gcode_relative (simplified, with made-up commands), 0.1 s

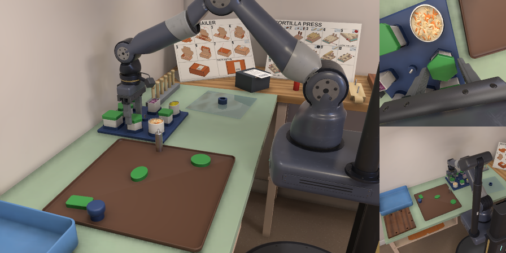R 642 38 63, 0 0 -100, 0 100 0, 63. Base. Camera 112 972 537, 30 -85 -44, -94 -33 0

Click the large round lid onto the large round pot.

G91 G1 X-1.6 Y0.3 Z9.2 A-0.1 B0.1 C0.7 S63.1
